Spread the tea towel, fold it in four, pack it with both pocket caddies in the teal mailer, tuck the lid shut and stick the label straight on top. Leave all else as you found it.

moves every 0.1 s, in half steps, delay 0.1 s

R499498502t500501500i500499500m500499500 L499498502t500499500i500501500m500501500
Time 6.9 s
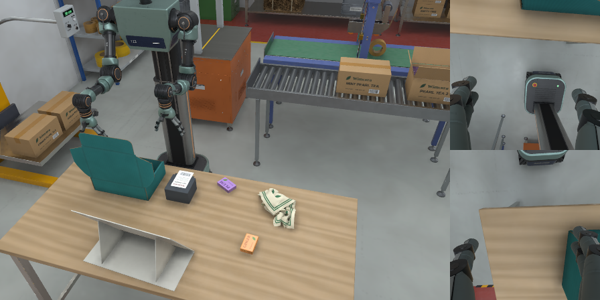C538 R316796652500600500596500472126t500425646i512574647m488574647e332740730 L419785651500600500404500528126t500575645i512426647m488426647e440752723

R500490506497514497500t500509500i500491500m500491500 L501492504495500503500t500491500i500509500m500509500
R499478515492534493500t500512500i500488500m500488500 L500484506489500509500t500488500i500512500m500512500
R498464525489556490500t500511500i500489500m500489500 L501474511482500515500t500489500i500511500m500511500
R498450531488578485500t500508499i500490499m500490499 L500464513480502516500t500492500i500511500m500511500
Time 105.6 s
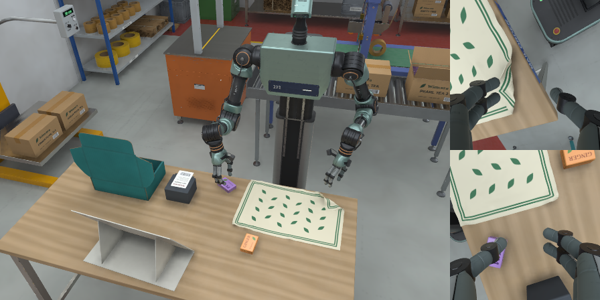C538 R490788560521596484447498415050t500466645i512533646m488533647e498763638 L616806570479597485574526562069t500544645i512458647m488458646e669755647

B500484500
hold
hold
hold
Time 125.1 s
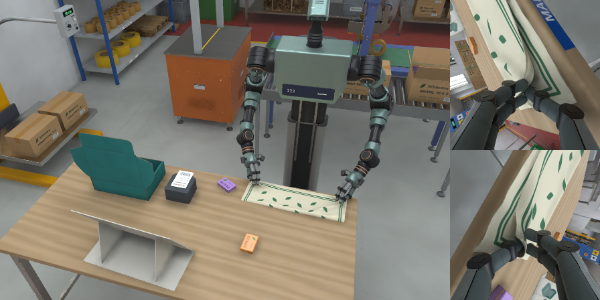C538 R527821585516558420536421450000t500491647i512507647m488507647e534748699 L624821552438558446559579517000t500509646i512496647m488497648e686749648

Rt500484500i500517500m500516500 Lt500516500i500480500m500480499
Rt500489500i500512500 Li500486501m500486501
Rt500495500m500505500 Lt500505500i500494500
L500502500t500504501
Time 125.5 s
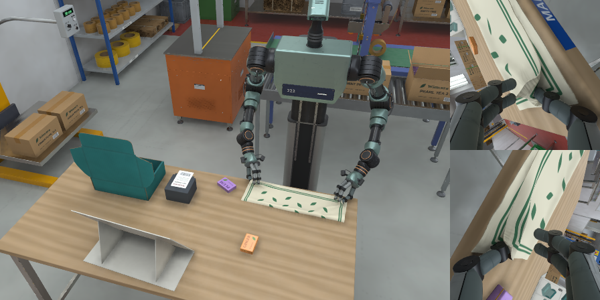C538 R527820585516558420536421450027t500479645i512522646m488522646e534748699 L624820552438557446559579517027t500521644i512478647m488478646e686749648

R499500504500498500500t500495501 L502502501t500504501
R496496518506498500500 L513498511506502494500t500505502
R494492532515496499500t500494501 L525494521515504488500t500506502
R491490539520494498500 L532490525518506485500
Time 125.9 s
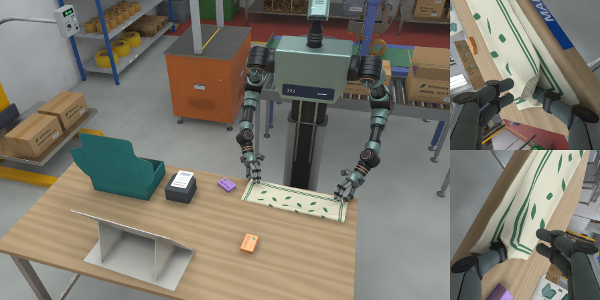C538 R527820588517560422536423448029t500477645i512523646m488523647e530746702 L626820553440561449561577519028t500522645i512477647m488477647e690746647

R490490541520494498500t500496501 L533488528518506485500t500505501
R492486537515496499500t500499500 L530484525515504488500
R493478533513496498500t500502500 L526478522511502491500t500499500
R495458521510496495500t500503500 L518458515508502494500t500497499
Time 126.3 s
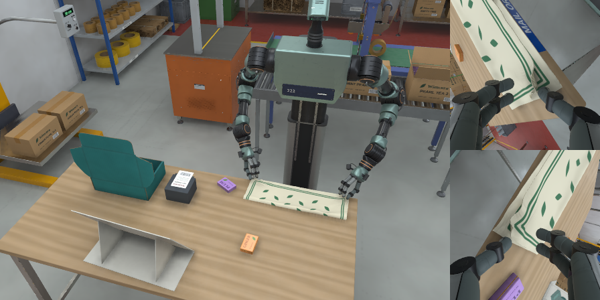C538 R525818595520569430537429441033t500473646i512523646m488523647e522741706 L632818558444571458569568525033t500527646i512477647m488477647e699741645

R496440505506498494500 L505440504504500499500
R498432489509508486500 L492432493509488503500
R499434477515520480500 L484434484519474506500
R499448472522540467500 L481448481532452513500
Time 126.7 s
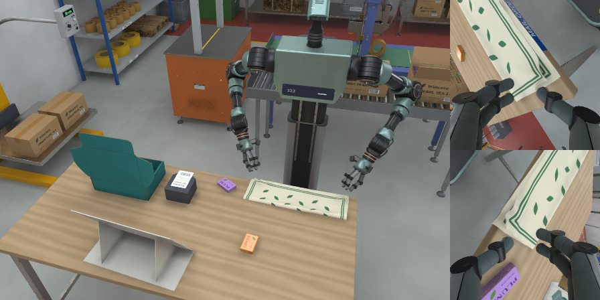C538 R524807598524572435533431436030t500476646i512523646m488523647e507732708 L634807560446575461569566530031t500525645i512477647m488477647e712730637

R498466474527560456500 L484466480540432518500
R498474474531568451500 L483476482547420522500
R499478472532570448500 L483478482551420525500
R497480472532572448500 L482480479550420527500
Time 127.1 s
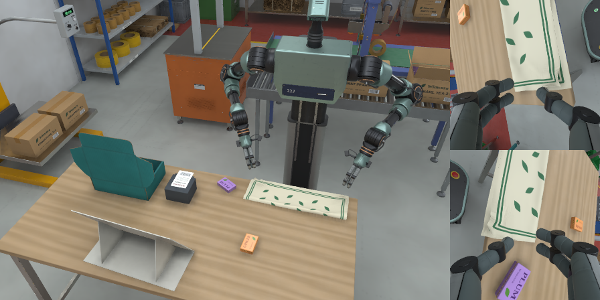C538 R524798591522579442478446419030t500476646i512523646m488523647e502737701 L630798555456581461531555578031t500525645i512477647m488477647e707737636

R496482469531572451500 L481482475548420527500
R497478459531574453500 L477478469548418527500
R496472448529576457500 L470474463544418525500
R495468435527580463500 L463470454539418522500
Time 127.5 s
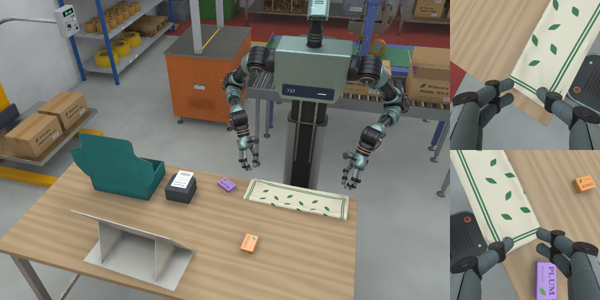C538 R523794584521583449424481438030t500476646i512523646m488523647e508750690 L626794550461586466469523592031t500525645i512477647m488477647e692752633

R493468426527584469500 L457468445538416519500
R493470422526584473500 L453468444535416516500
R496474425524580479500 L455474447530422512500
R497480440517568487500 L463482458522436510500
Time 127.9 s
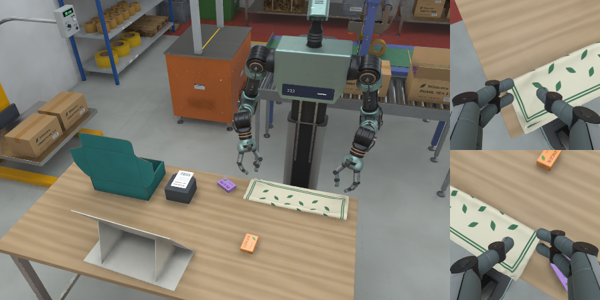C538 R521787568511589455401509492030t500476646i512523646m488523647e534767661 L617787538470590467419495559031t500525645i512477647m488477647e655767624

R499486460509552492500 L474486470513452506500
R502492482505530497500 L487490487505472504500
L496494499
L501498503500498500500
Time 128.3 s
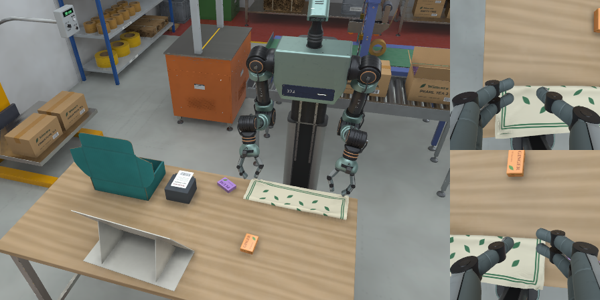C538 R521785560503592460404514525030t500476646i512523646m488523647e546767649 L612785532476591467406486532031t500525645i512477647m488477647e642767621

R499498502
hold
R500494500 L500494500
R499482502e499484502 L501480503e500484500
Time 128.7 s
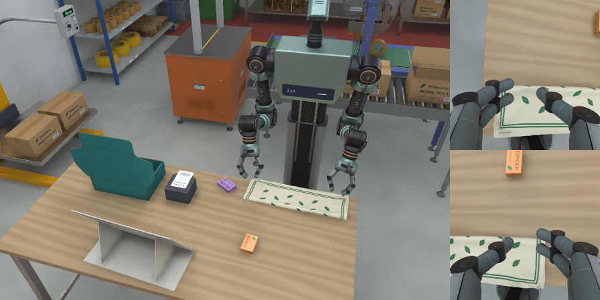C538 R521785560502592460404513525030t500476646i512523646m488523647e546767649 L612785532476591467406486531031t500525645i512477647m488477647e641767620

R501466504e499466504 L501466503e502466501
R501454504e499456502 L501454503e500456500
R501446503e499456496 L501446503e497456495
R500446500e500458494 L499446502e497458495
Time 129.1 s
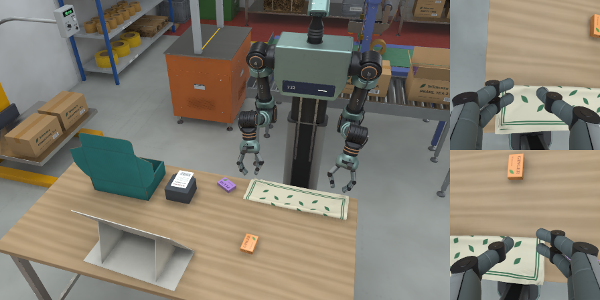C538 R521779560502592460404513525030t500476646i512523646m488523647e546761649 L612779532476591467406487531031t500525645i512477647m488477647e641762620

R500456500e501460498 L499456502e499460497
R499460502e499460502 L499460502e500460500
R501456503e499458502 L501458503e500458500
R501456504e499458502 L501456503e502458501
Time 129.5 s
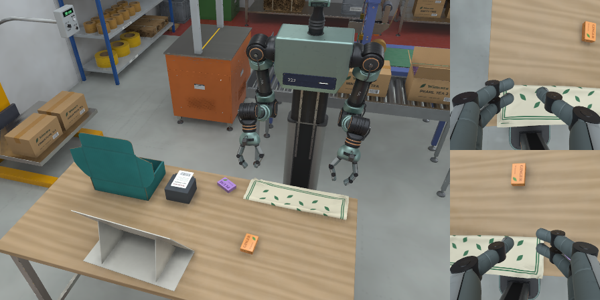C538 R521768559502592460404513525030t500476646i512523646m488523647e546752648 L612768532476591467406486531031t500525645i512477647m488477647e641752620

R501458503e501458503 L501456503e502458501
R501458503e499458502 L501458503e500458500
R501460503e501458503 L501460503e501458503
R499468502e500458506 L499470502e504458506
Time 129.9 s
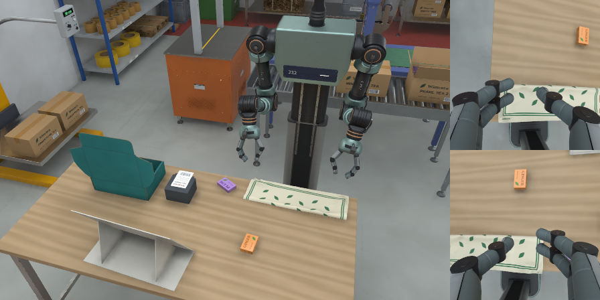C538 R521759560502592460404513525030t500476646i512523646m488523647e546743648 L612759532476591467406486531031t500525645i512477647m488477647e641743620

R499484502e500472506 L499484502e503472505
hold
hold
hold
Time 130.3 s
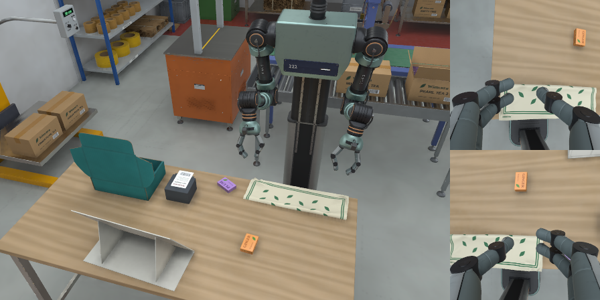C538 R521756560502592460404513525030t500476646i512523646m488523647e546737649 L612756532476591467406486531031t500525645i512477647m488477647e642737621

hold
R501516515504504499500t500498500i500501500m500502500 L501496503
R500538532511508498500t500493500i500507500m500507500
R498560544516512497500
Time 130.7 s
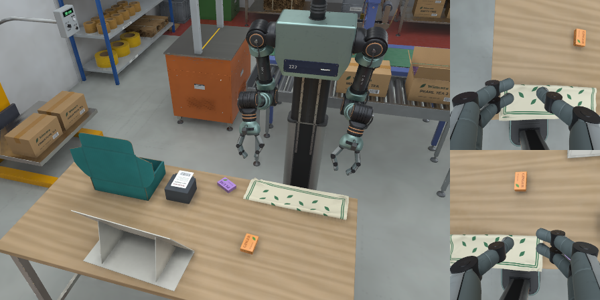C538 R521757561502592461404513526031t500476646i512523646m488523647e546737650 L612756532476591467406486531031t500525645i512477647m488477647e641738621

R495576551520514496500
R495586553522516497500
R496588549524516498500
R498590544524516498500
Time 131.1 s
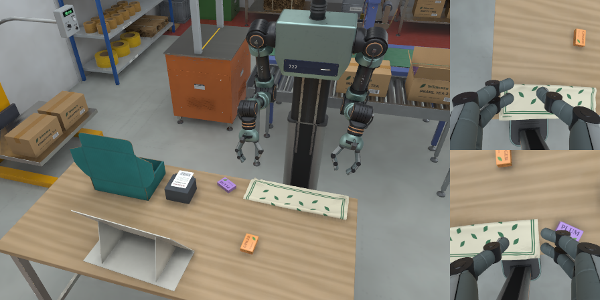C538 R520773571501597475408511538044t500469646i512530646m488530647e545737658 L612755532476591467406486531031t500525645i512477647m488477647e642738621

R499592542524516498500
R498584537522516499500
R498570531516514501500
R498556525515510501500
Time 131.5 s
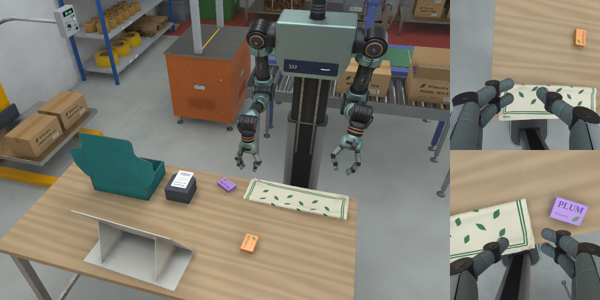C538 R519792580501600492413505550044t500469646i512530646m488530647e543737660 L612756532476591467406486531031t500525645i512477647m488477647e642738621

R501538517511506499500
R499518510
hold
hold
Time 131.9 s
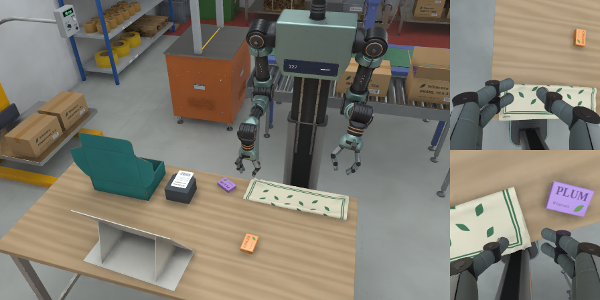C538 R519802584500600500416500554044t500469646i512530646m488530647e542737659 L612756532476591467406487531031t500525645i512477647m488477647e642738621

hold
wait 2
R501496503
hold
R501498503
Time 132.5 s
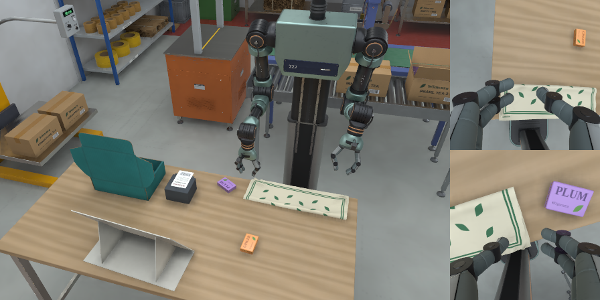C538 R519801584500600499416500554044t500469646i512530646m488530647e542737660 L612756532476591467406486531031t500525645i512477647m488477647e642738621

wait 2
B500504504
B499515516
B497531532
B495544546
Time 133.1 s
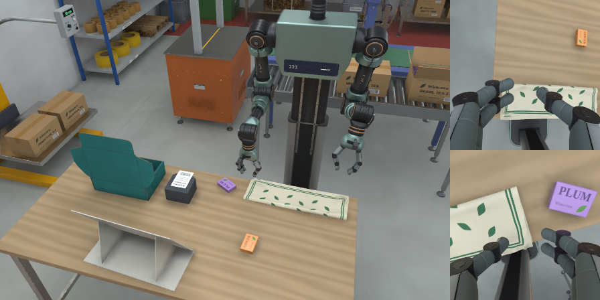C538 R521802582501600499415501553044t500469646i512530646m488530647e545737658 L615755532477591467405487529031t500525645i512477647m488477647e644738621

B493553555
B493555556
B494552553
B495541544
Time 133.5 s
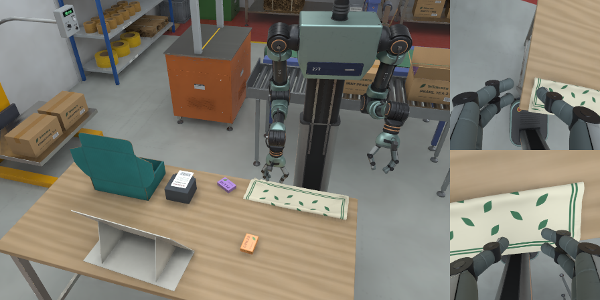C538 R555801568500600500408500539044t500469646i512530646m488530647e565737647 L655756533482591464402486515031t500525645i512477647m488477647e670738625

B497526528
B499510512
hold
R492502499
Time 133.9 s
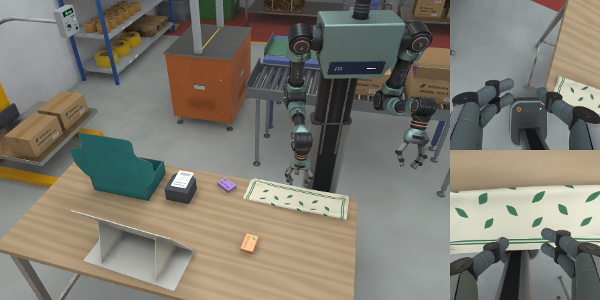C538 R575801563500600500405500530044t500469646i512530646m488530647e577737642 L679756537485591462401486506031t500525645i512477647m488477647e682737630

hold
hold
hold
hold
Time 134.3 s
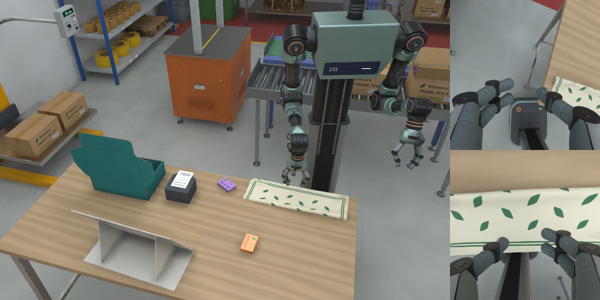C538 R573802563501600500405501531044t500469646i512530646m488530647e576737642 L675755537486591462401487506031t500525645i512477647m488477647e682738630

hold
hold
hold
R499528502t500498500i500502500m500502500
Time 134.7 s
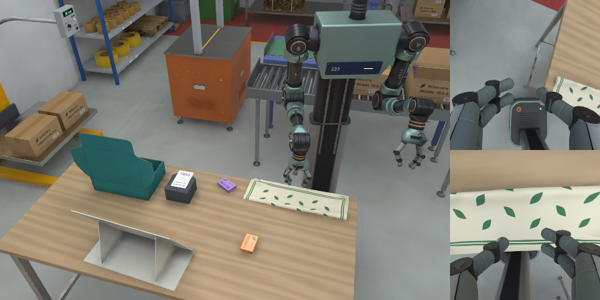C538 R574801563500600500405500531044t500469646i512530646m488530647e577737642 L677755537485591462401486506031t500525645i512477647m488477647e683738630

R503556503
R505568504
R503564503
R501554503
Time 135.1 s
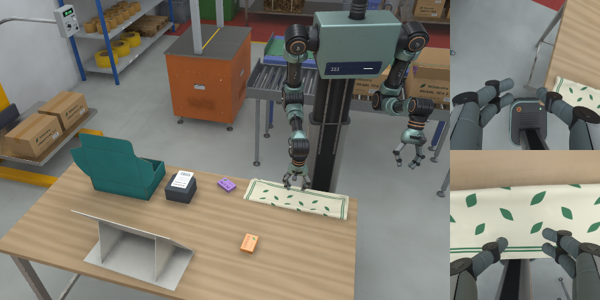C538 R574811563500600500405500531047t500467646i512532646m488531647e576737641 L677755537485591462401486506031t500525645i512477647m488477647e682738630

R499542502500500500500
R499536502
R499530502
R499516502
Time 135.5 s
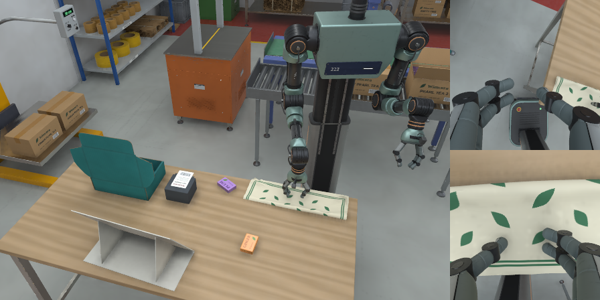C538 R574822563500600500405500531048t500467646i512532646m488532647e576737638 L677755537485591462401487506031t500525645i512477647m488477647e682738630

R501504503
hold
hold
Rt500505500i500497501m500496501
Ri500496501
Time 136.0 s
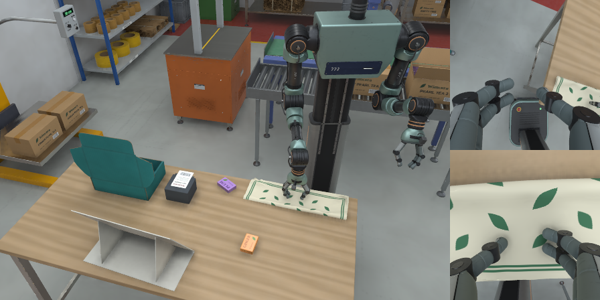C538 R574823563500600500405500531048t500467646i512532646m488532646e576738637 L677755537485591462401486506031t500525645i512477647m488477647e682738630

Rt500505499m500495500
Rt500506500i500495500m500495500
Ri500494500m500495500
Rt500505500m500495500
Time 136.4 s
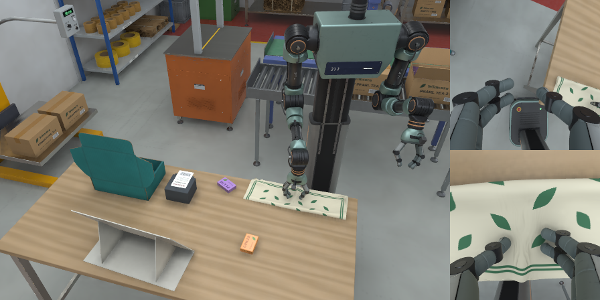C538 R574823563499600500405499531040t500473645i512530647m488529647e576738637 L677755537485591462401486506031t500525645i512477647m488477647e682738630

Rt500505500i500495500m500495500
Rt500505500i500495500m500495500
Rt500505500i500495500m500495500
Rt500505500i500495500m500495500
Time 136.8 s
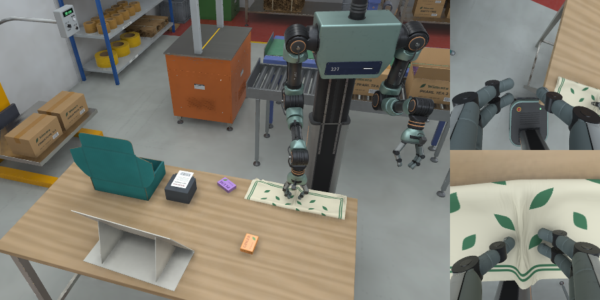C538 R574823563499600500405500531030t500478646i512525647m488524646e576738637 L677755537485591462401486506031t500525645i512477647m488477647e682738630

Rt500505500i500495500m500496500
Rt500505500i500495500m500496500
Rt500505500m500496500
Rt500505500i500496500m500496500
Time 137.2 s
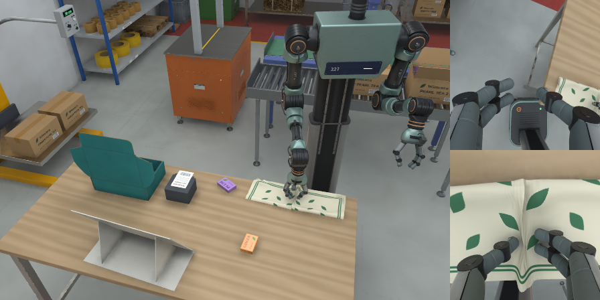C538 R574823563500600500405500531020t500484646i512520646m488520646e576738637 L677755537485591462401486506031t500525645i512477647m488477647e682738630

Rt500505500i500496500m500496500
Rt500505500i500496501m500496501
Rt500505500i500496501m500496501
Rt500506500i500495500m500495500
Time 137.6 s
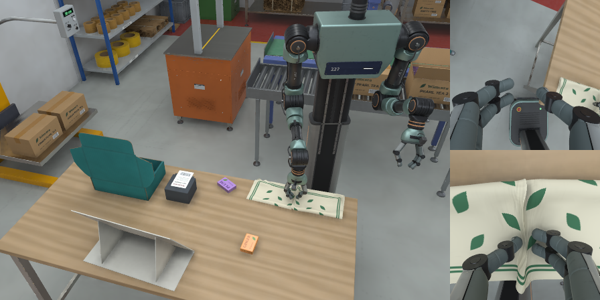C538 R574823563500600500405500531012t500488646i512517647m488516646e576738637 L677755537485591462401486506031t500525645i512477647m488477647e682738630

Rt500506500i500494500m500494500
Rt500507499i500494499m500494499
Rt500502499i500493500m500494500
Rm500494500
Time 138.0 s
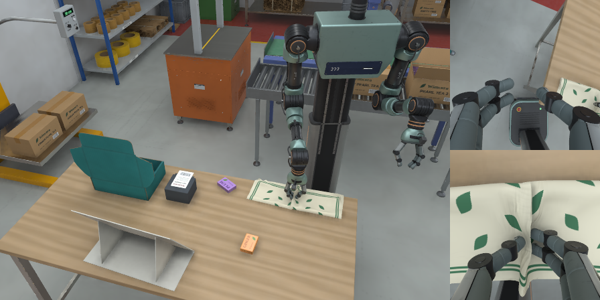C538 R574823563500600499405500531003t500493647i512514647m488512647e576738638 L677755537485591462401486506031t500525645i512477647m488477647e682738630

Ri500498499
Rm500493499
Rt500507497i500495498m500496498
Rt500512495i500491497m500493497
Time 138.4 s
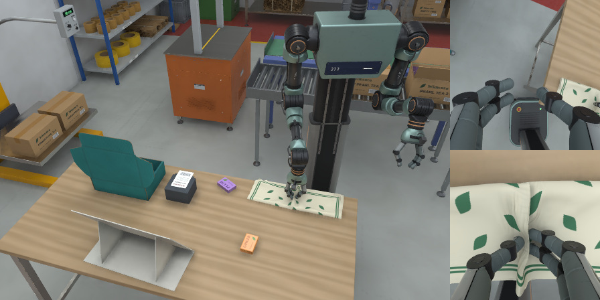C538 R574823563500600500405500531003t500491646i512512647m488509647e576738638 L677755537485591462401486506031t500525645i512477647m488477647e682738630

Rt500515493i500488496m500490495
R501506504m500490496
R501502504
R501488504
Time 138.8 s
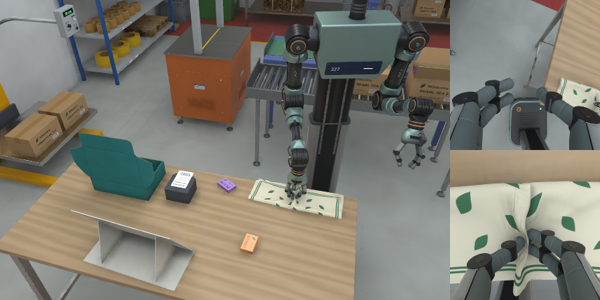C538 R574823563500600500405500531001t500492646i512511647m488509647e576738637 L677755537485591462401486506031t500525645i512477647m488477647e682738630

R499470504
R499456502
R501450503
R501444503
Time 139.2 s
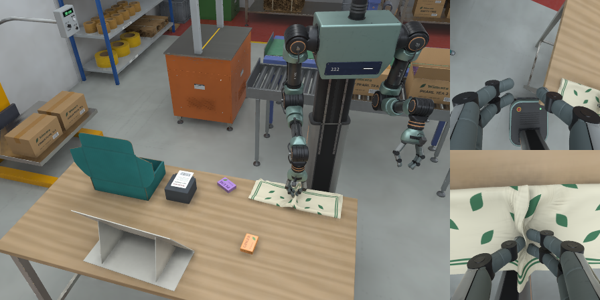C538 R574817563500600500405500531000t500492646i512510646m488509647e576737639 L677755537485591462401487506031t500525645i512477647m488477647e682738630

R499442502
R499448502
R499462502
R501478503
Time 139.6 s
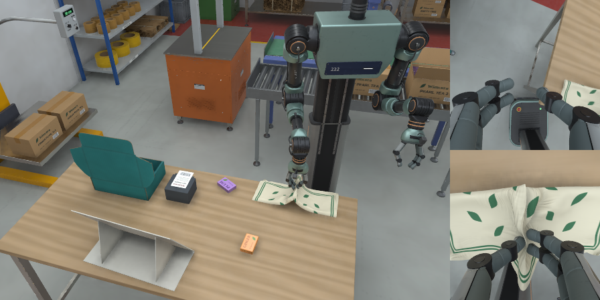C538 R574806563500600500405500531000t500492646i512510646m488509647e577737642 L677755537485591462401486506031t500525645i512477647m488477647e682738630

hold
hold
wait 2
R499502502t500513494i500491496m500491496
R499504502t500503497i500499498m500499498
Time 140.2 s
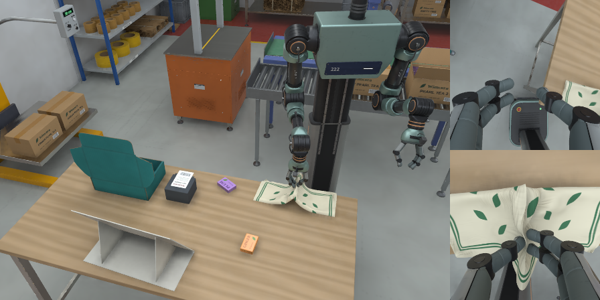C538 R574804563500600500405500531000t500492646i512510646m488509647e577737642 L677755537485591462401486506031t500525645i512477647m488477647e682738630

R500506500t500485500i500515500m500515500
R500506500t500474500i500525500m500525500
R499508502t500472501i500524501m500525501
R499510502t500482500
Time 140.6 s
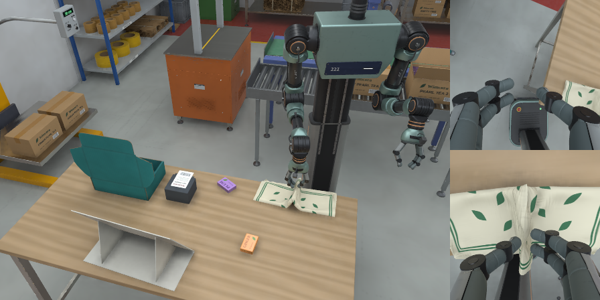C538 R574806563500600500405500531033t500475646i512525647m488524647e577737642 L677755537485591462401486506031t500525645i512477647m488477647e682738630

R499512502
R501512503
R501512503
R499512502
